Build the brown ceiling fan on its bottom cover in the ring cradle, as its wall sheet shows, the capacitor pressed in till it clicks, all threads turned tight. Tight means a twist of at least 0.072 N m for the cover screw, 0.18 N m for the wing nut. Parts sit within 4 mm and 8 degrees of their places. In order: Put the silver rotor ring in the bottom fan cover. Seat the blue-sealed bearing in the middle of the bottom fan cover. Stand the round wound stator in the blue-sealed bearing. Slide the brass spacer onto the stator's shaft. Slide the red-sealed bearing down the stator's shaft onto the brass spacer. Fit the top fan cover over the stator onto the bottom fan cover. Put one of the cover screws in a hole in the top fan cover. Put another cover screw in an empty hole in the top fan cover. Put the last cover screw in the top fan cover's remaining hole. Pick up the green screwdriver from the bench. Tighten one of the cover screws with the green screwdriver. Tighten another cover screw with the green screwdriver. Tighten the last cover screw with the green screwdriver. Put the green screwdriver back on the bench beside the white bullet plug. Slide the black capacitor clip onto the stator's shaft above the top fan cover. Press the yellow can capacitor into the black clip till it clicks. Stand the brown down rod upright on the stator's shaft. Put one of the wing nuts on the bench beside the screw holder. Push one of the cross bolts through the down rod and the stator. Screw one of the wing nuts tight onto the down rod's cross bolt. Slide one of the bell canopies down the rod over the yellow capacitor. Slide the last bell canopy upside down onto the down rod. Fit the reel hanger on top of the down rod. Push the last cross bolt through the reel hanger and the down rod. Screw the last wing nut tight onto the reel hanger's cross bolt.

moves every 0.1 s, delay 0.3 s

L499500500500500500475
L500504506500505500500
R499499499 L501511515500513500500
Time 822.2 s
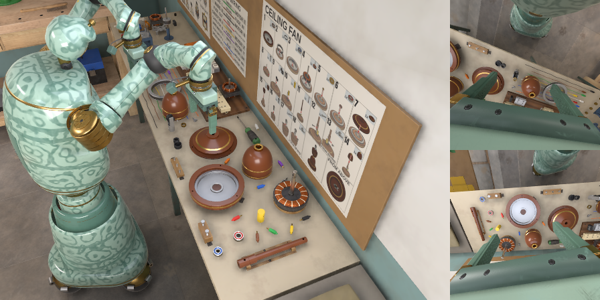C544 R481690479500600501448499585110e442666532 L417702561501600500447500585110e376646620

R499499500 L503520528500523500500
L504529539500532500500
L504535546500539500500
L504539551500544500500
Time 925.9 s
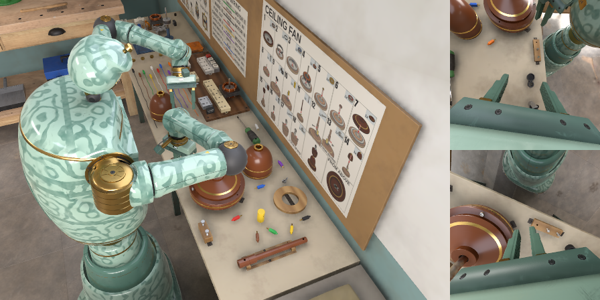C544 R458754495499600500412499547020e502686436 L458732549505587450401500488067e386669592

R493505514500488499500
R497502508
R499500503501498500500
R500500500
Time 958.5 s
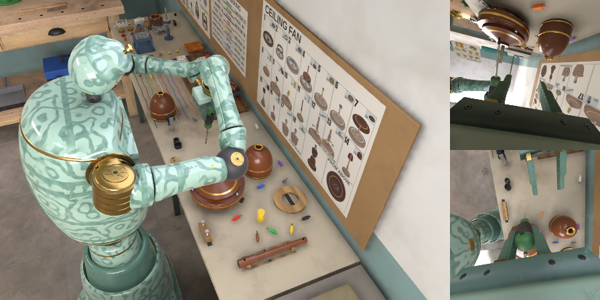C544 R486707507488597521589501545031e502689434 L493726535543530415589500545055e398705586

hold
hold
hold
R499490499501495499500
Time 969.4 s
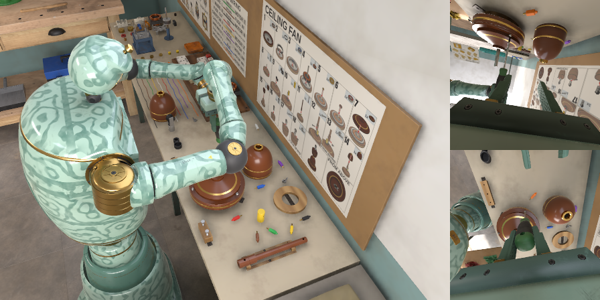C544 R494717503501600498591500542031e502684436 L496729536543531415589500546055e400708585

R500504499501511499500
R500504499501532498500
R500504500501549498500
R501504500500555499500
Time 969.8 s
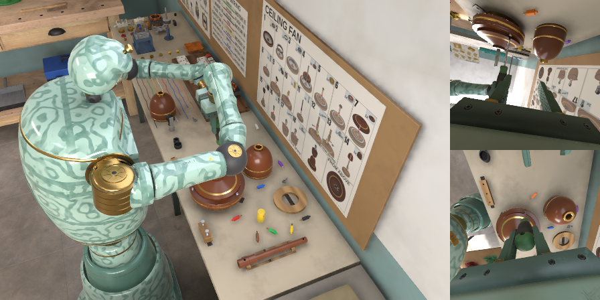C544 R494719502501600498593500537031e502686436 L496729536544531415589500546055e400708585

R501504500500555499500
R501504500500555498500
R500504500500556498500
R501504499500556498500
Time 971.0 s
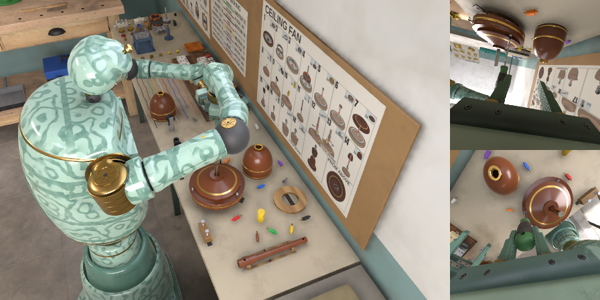C544 R494719503500600499474499403031e503662432 L496729536544531415589500546055e400708585

R502505498499555498500
R501505498499555498500
R501504498498555497500
R501504498498556497500
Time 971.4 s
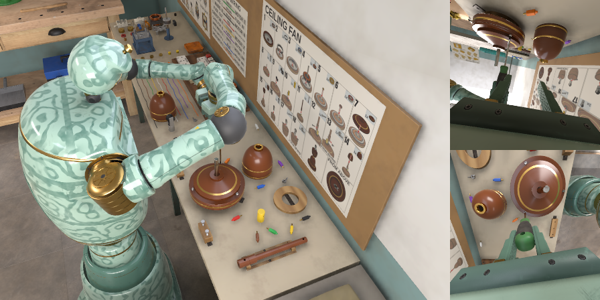C544 R495718503500600500413500450031e500654433 L496729536544531415589500546055e400708585

R502505497499556498500
R502504497499555497500
R502504497499555497500
R502504498498555497500
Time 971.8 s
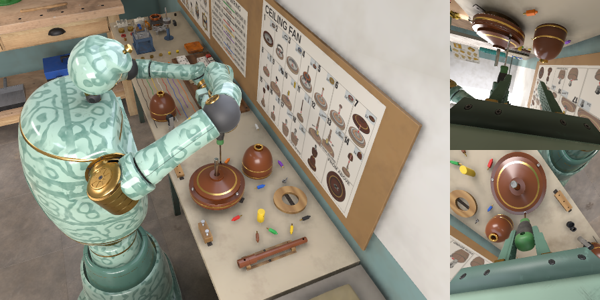C544 R494718503500600500404500527031e496646434 L496729536543531415589500546055e400708585

R502505497498556497500
R501504497498556497500
R501504497498555497500
R502504497498555497500
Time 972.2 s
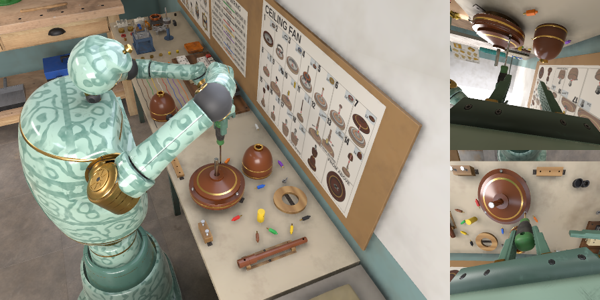C544 R495718503500600500451500587031e491638436 L496729536543531415589500546055e400708585

R502504497498555497500
R501504497498555497500
R501504498498555497500
R501504498499556496500
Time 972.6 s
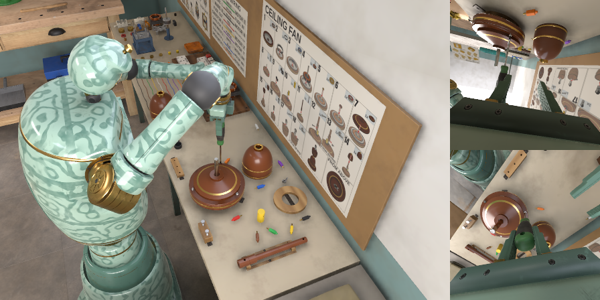C544 R495718503499600500527500596031e485632439 L496729536543531415589500546055e400708585

R501504498499544497500
R502504498499522497500
hold
R502504498498501498500
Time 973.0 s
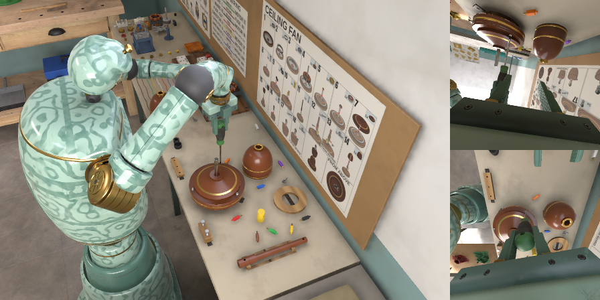C544 R494718503499600500587501549031e481630442 L496729536543531415589500546055e400708585

hold
hold
hold
R500497498500500498500
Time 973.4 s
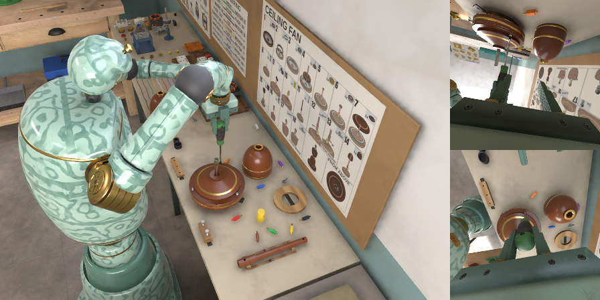C544 R494718503499600499592501539031e481630442 L496729536544531415589500546055e400708585

R500494497499497497500e501497495
R500494498499478498500e519511488 L500499499
R499498499499458500500e531523484
R501499500499448501500
R500499500499446502500
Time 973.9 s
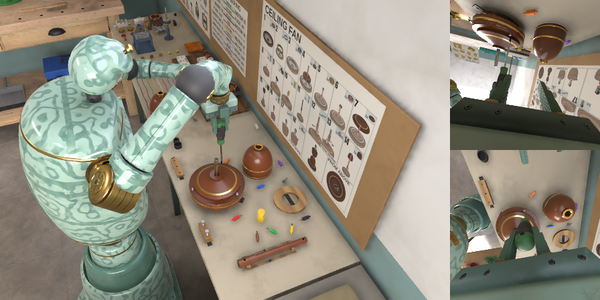C544 R494717502502600499586499550031e483631439 L496729536543531415589500546055e400708585

R499499500499446502500
R499500500499446502500
R499500500499446501500
R499500501499446501500
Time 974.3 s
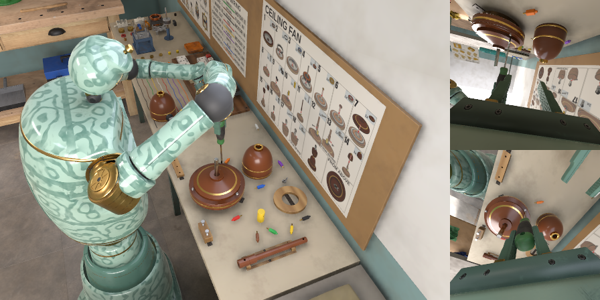C544 R495717502502600499536500593031e492638435 L496729536543531415589500546055e400708585

R499500500499446501500
R499499500499446501500
R499499500498446501500
R499500501498446501500
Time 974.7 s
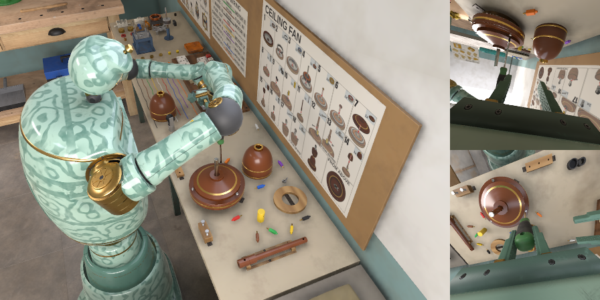C544 R495717502502600499460502592031e498647433 L496729536543531415589500546055e400708585

R499500501499446501500
R499500500499446501500
R499499499499446501500
R499499500499446501500
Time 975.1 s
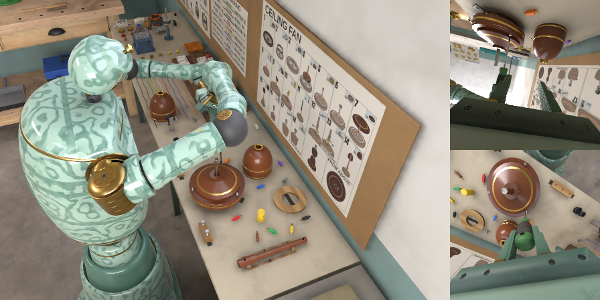C544 R495717502502600499407502537031e501655432 L496729536543531415589500546055e400708585

R499499500499446501500
R499500500499446501500
R499500500499446501500
R499500500499445500500
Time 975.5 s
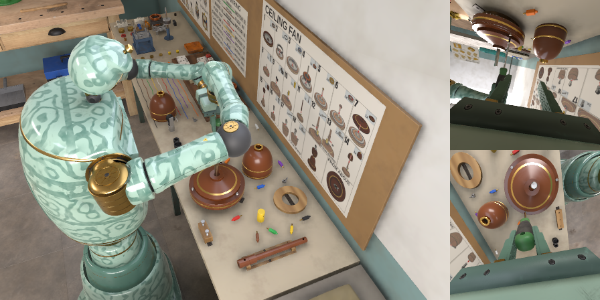C544 R495717502502600499408501460031e503664432 L496729536543531415589500546055e400708585

R499499500499445500500
R499499500498446501500
R499499500498446501500
R499500500499446501500
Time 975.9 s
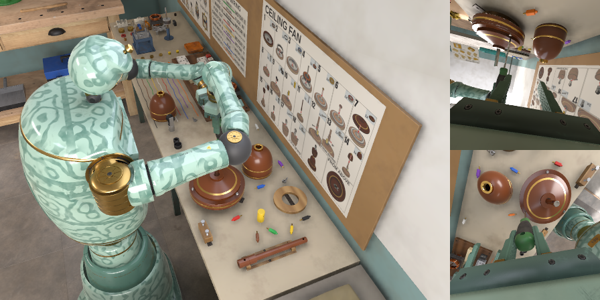C544 R494717502502600499464500407031e504672433 L496729536543531415589500546055e400708585

R499499500500446500500
R499499500499446501500e498512502
R500500500499446501500e499506502
R500500500499446501500e500502500
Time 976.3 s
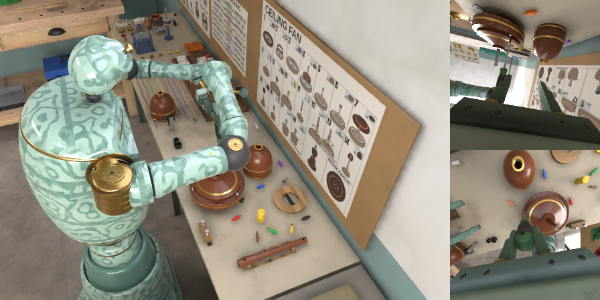C544 R494717502502600499549498413031e503681435 L496729536543531415589500546055e400708585

R500499499499446500500e500501499
R499499499499446500500e500500500
R499500499499446501500e500499499
R500500500499450501500e500500500
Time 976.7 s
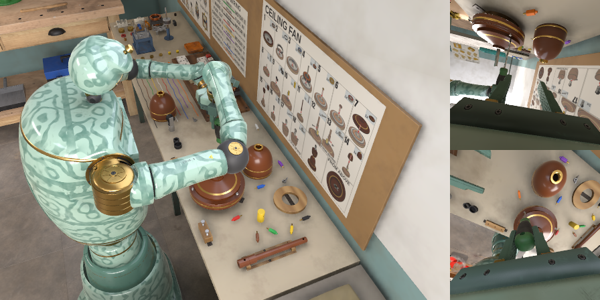C544 R495717502502600499593498463031e503683435 L496729536543531415589500546055e400708585

R501499500499468501500
R499499499500487500500
hold
R499499499500500500500
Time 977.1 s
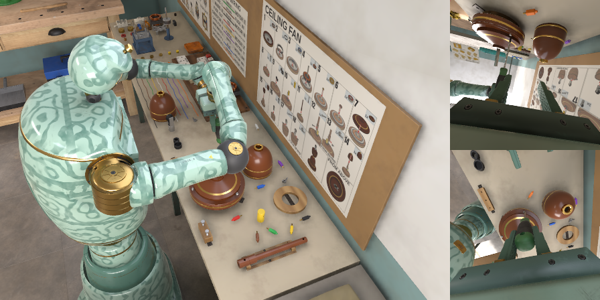C544 R495717502502600499593499537031e503683435 L496729536543531415589500546055e400708585

hold
hold
hold
R499500500
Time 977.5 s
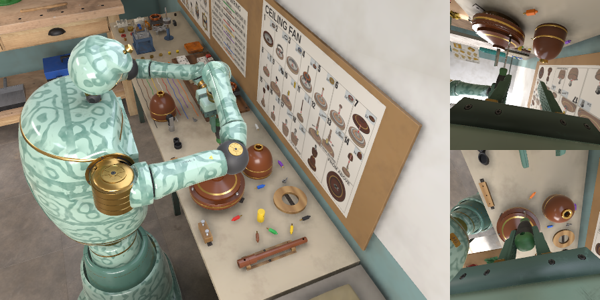C544 R494717502502600499592499539031e503683435 L496729536543531415589500546055e400708585

R499503499
R498507498
R498507498
R499506499500503500500
R499504500501522499500
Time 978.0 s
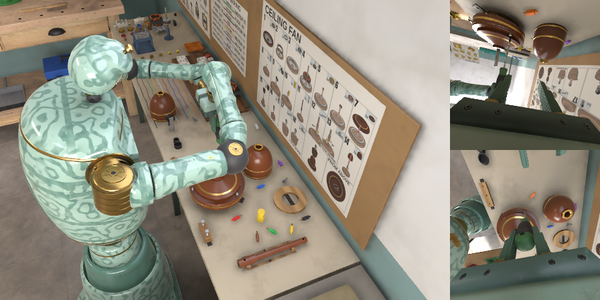C544 R494718502502600499592499539031e503684435 L496729536543531415589500546055e400708585

R499504500501542499500
R500504500501553500500
R500505500501555500500
R500505500500555499500
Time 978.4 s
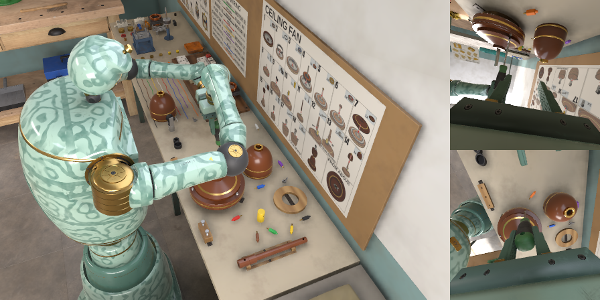C544 R494719502502600499596498528031e503684434 L496729536543531415589499546055e400708585

R500505500500555499500
R500505500500556499500
R501504499500556499500
R501504499500555499500
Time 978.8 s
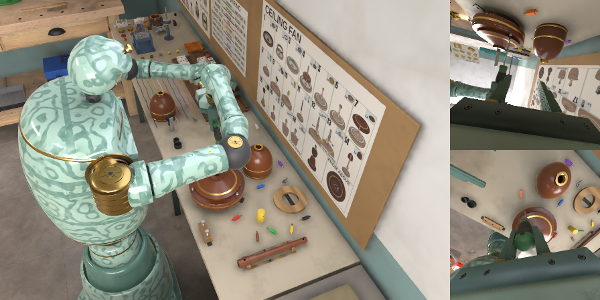C544 R493719502502600500589498454031e504675433 L496729536543531415589500546055e400708585

R501504499500555499500
R501505499500556499500
R501505498500556499500
R501504498499555499500
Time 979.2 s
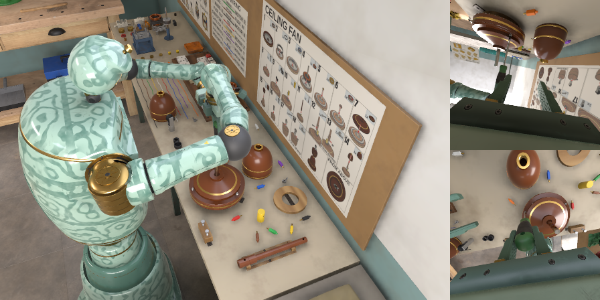C544 R494719502502600500530500405031e504666432 L496729536543531415589500546055e400708585

R501504498499555499500
R501505498499556499500
R501505497499556499500
R501505497499556499500
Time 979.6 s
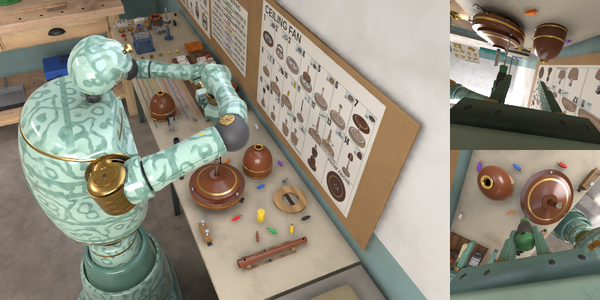C544 R494719503502600501453501412031e502658432 L496729536544531415589500546055e400708585

R501505498499555499500
R501505498499555499500
R501504497499556499500
R501504497499556499500
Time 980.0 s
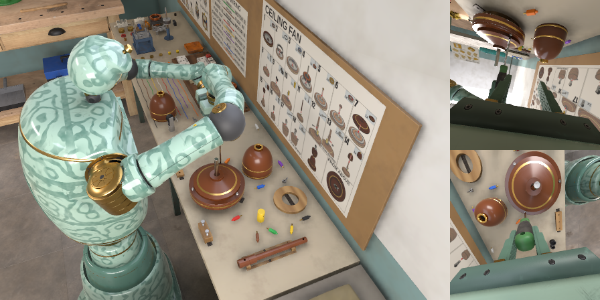C544 R494719503502600501402502481031e498647433 L496729536544531415589500546055e400708585

R500505497499555499500
R500505497499555499500
R500505497499556498500
R501505497498556499500
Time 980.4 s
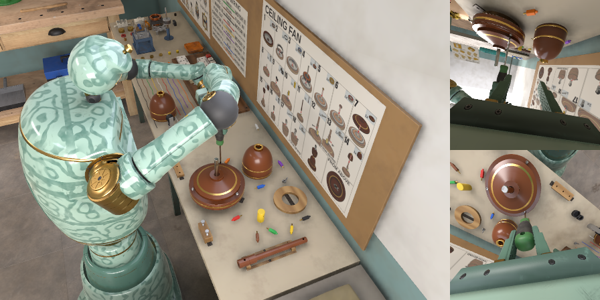C544 R494719503501600501412501548031e494642434 L496729536543531415589500546055e400708585

R501504497498555499500
R501504497499555498500
R500504497499556498500
R500504497499556498500
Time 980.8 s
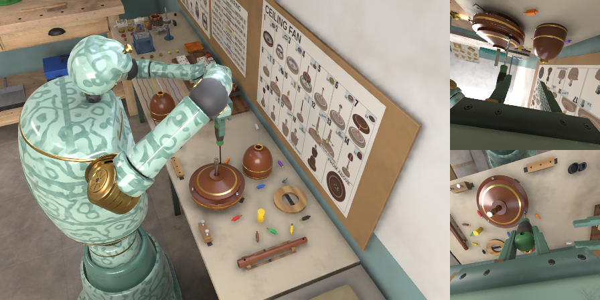C544 R494719503501600501482499598031e487633438 L496729536544531415589500546055e400708585

R501504497499555498500
R501504498498555498500
R501504498498552498500
R501504498498533498500
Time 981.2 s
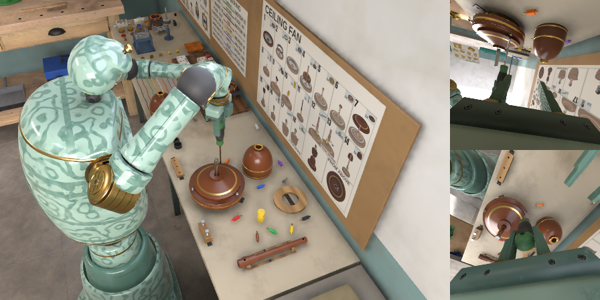C544 R494719502501600501549499587031e481629440 L496729536543531415589500546055e400708585

R501504497499513498500
hold
R501504498498501498500
hold
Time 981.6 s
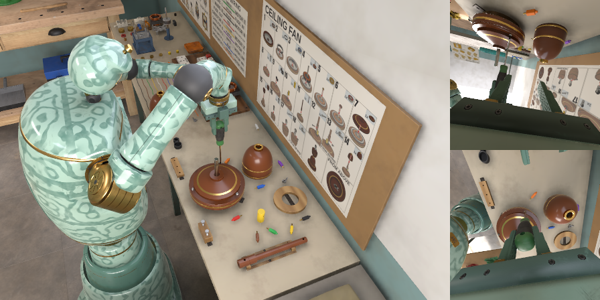C544 R494719503500600500592500539031e480629441 L496729536543531415589500546055e400708585

hold
R501496499499500499500
R502494499498496499500e507504497
R501494499497478500500e523517490
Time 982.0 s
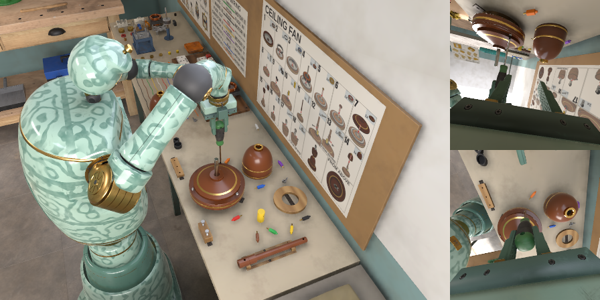C544 R494719502500600501593499536031e480628441 L496729536544531415589500546055e400708585

R499498500498458501500e532526486
R500499500499448501500
R500499500500446502500
R499500500499446502500
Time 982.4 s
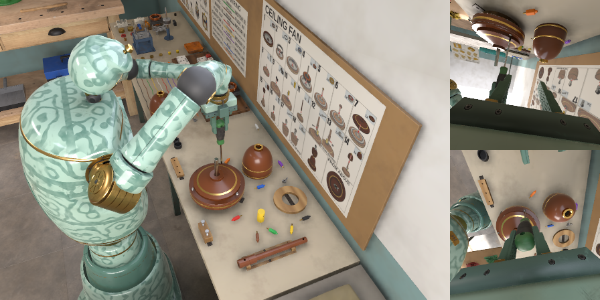C544 R494717502501600498588500547031e484631439 L496729536543531415589500546055e400708585

R499500500499446502500
R499500501499446502500
R499499501499446502500
R499499500499446502500
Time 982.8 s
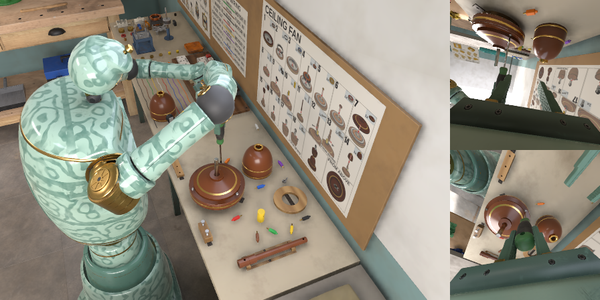C544 R494717502502600498530501595031e493640435 L496729536544531415589500546055e400708585

R499500500499446502500
R499500500499446501500
R499500501499446501500
R499499501499446502500
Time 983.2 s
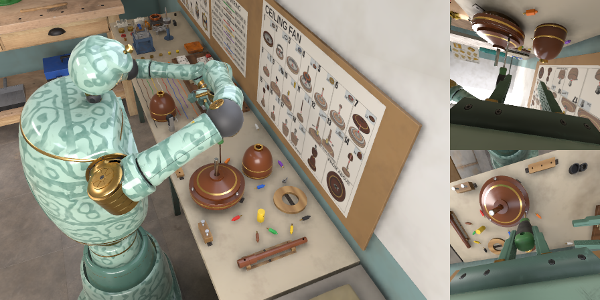C544 R494717502501600498454502589031e499649433 L496729536543531415589500546055e400708585

R499499500499446502500
R499499500499446501500
R499500500499446501500
R499500500499446501500
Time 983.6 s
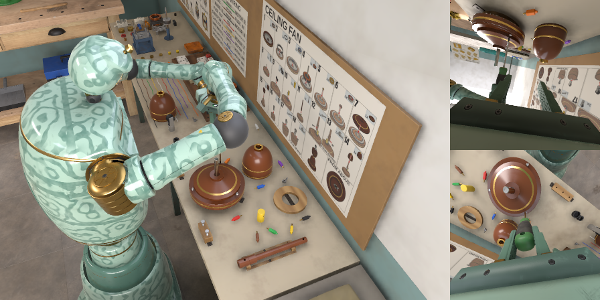C544 R494717503501600498405502530031e502658433 L496729536543531415589500546055e400708585

R499499500500446501500
R499499500500446502500
R499500500499446501500
R499500500499446501500
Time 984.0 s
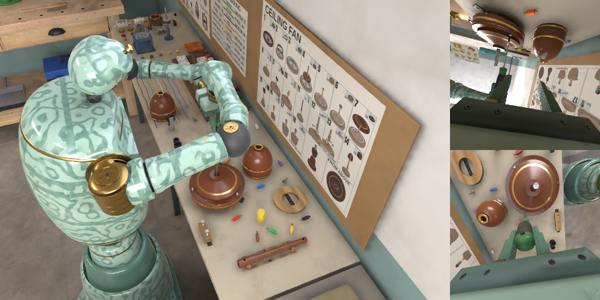C544 R494717502502600498411500454031e503667433 L496729536543531415589500546055e400708585

R499499500499446501500
R499499500499446501500
R499499500499445501500
R499499500499445501500
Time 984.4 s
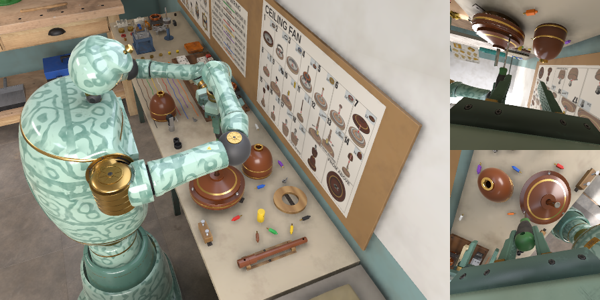C544 R494717502501600498469499405031e504675434 L496729536543531415589500546055e400708585

R500500499499446501500e498511502
R499500499499446501500e500502499
R499499499499446501500e500500499
R500499500499446501500e500499499
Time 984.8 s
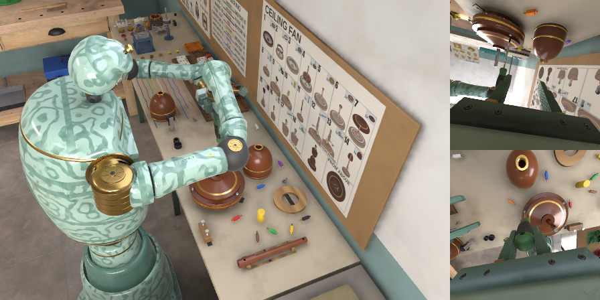C544 R494717502501600498546498411031e503682435 L496729536543531415589500546055e400708585

R500500500499446502500e500502500
R500500499499446502500e501501498
R499499499499450501500e501499498
R500498500500468500500
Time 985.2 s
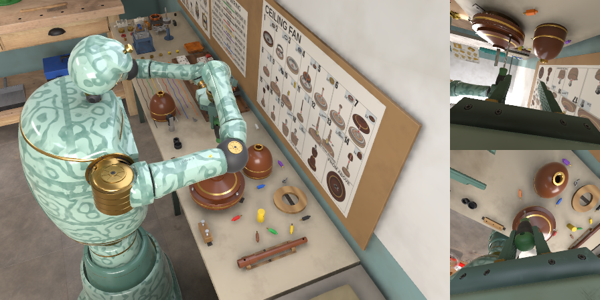C544 R494717502502600498595498469031e502683435 L496729536543531415589500546055e400708585

R499499500500487500500
hold
hold
hold
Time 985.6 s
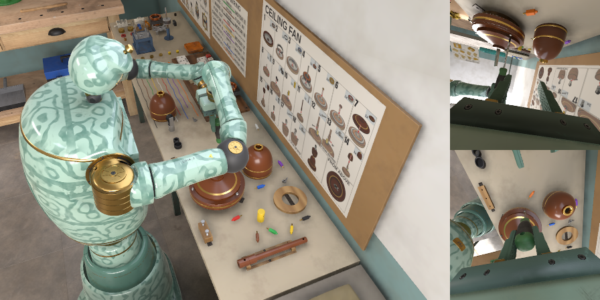C544 R494717502502600498594499535031e502683435 L496729536543531415589500546055e400708585

R499500499
R499503499
R499507499
R499507499
R500505499500504500500
